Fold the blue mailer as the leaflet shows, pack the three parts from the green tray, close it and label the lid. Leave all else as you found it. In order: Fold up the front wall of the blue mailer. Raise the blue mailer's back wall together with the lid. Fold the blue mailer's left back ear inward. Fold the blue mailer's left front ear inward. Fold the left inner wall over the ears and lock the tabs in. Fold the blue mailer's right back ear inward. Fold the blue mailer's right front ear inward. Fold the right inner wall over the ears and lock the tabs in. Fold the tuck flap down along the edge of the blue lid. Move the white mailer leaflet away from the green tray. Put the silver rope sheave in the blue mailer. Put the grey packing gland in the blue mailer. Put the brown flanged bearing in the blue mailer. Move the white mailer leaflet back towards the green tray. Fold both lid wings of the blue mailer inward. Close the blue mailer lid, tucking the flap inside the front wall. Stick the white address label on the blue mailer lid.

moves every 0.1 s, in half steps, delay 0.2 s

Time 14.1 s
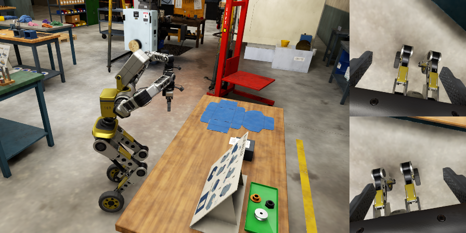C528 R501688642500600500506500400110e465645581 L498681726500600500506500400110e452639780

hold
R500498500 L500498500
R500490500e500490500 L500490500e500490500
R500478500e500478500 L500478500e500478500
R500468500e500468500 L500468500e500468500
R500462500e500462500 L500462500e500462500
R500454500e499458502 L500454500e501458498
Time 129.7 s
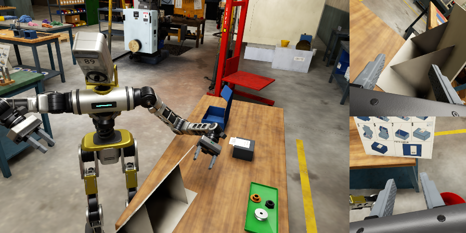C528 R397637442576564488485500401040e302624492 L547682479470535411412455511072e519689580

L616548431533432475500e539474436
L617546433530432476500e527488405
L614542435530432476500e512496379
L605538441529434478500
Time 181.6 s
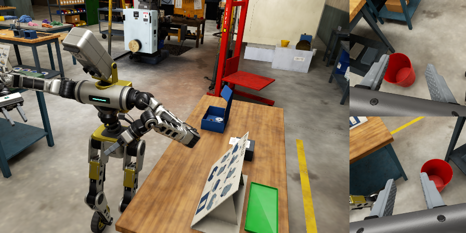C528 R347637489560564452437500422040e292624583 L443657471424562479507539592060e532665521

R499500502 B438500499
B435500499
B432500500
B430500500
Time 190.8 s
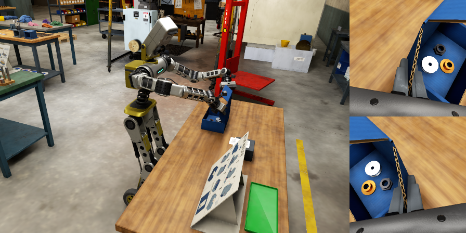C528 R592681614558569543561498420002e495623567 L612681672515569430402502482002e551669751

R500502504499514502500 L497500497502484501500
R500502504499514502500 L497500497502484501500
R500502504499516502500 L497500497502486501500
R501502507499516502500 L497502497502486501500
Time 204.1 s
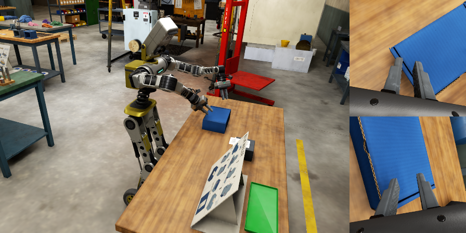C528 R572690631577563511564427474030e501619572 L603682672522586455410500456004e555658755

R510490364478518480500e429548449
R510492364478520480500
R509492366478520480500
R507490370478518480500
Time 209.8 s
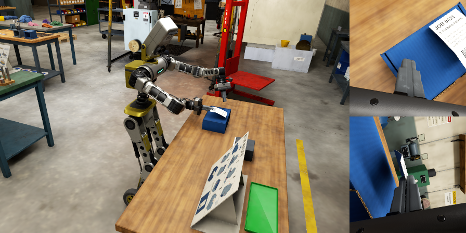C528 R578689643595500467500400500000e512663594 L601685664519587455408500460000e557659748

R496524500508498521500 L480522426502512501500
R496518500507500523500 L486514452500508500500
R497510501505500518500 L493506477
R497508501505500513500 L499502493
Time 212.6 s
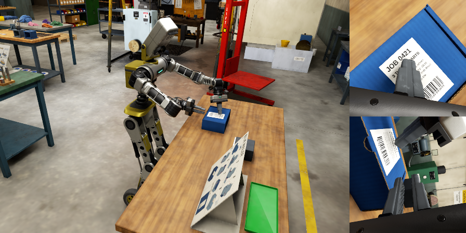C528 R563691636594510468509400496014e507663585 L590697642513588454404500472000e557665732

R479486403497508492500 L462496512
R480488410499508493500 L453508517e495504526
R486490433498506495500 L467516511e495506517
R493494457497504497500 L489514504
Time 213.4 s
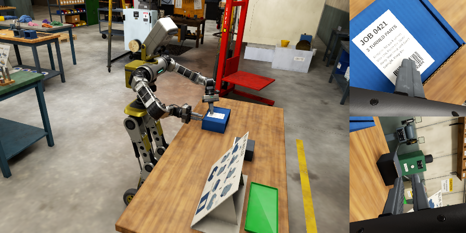C528 R556685603592500460500400500014e485655563 L577699646513588454404500472000e554668740

hold
R503496499500500500540 L506480507
R503490499500500500540 L512454518502500501540
R500482500500500500540 L521444546500500500540
R498478499500500500540 L527450573500500500540
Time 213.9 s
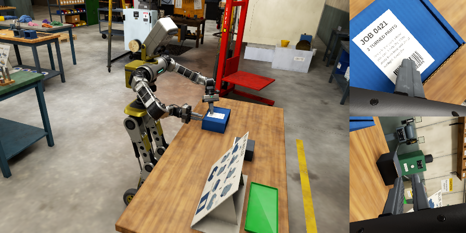C528 R556685603592500460500400500029e485655563 L578696647513588455404500472000e555666740

R500482500500500500536e504486500 L529460592500500500540
R500488500 L531466599500502500540
L534470602500502500540
L532470601500500500540
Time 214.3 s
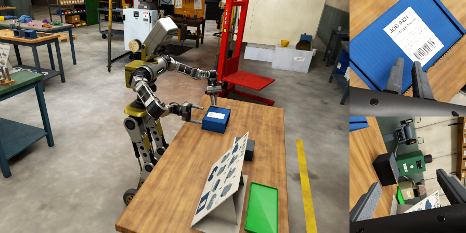C528 R556681603592500460500400500090e485653562 L583687661513588455404500472031e555662751

L530472601500500500540
L530474596
L524480574
L517486547
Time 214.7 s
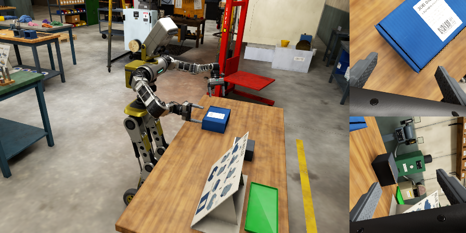C528 R556680603592500460500400500090e485652562 L590680684513588454404500473109e549657768

L507494523
hold
hold
L501500498
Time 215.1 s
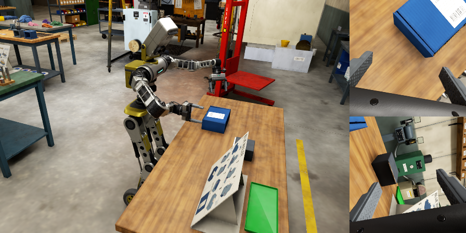C528 R556680603592500460500400500090e485652562 L594677696513588454404500473110e545654774

hold
hold
hold
hold
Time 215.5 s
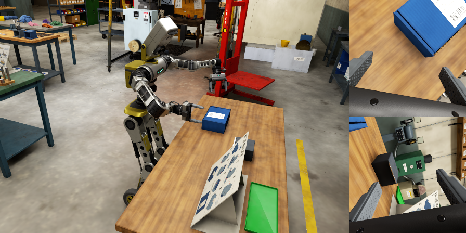C528 R556680603592500460500400500090e485652562 L594677696513588455404500473110e545654774

hold
hold
hold
hold
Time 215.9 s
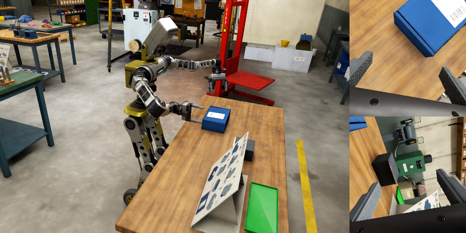C528 R556680603592500460500400500090e485652562 L594677696513588455404500473110e545654774

hold
hold
hold
hold
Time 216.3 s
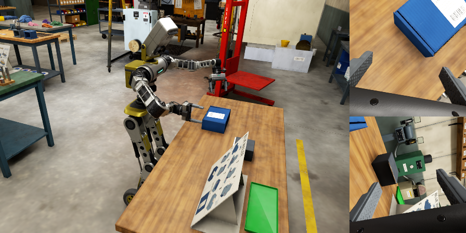C528 R556680603592500460500400500090e485652562 L594677696513588455404500473110e545654774

done
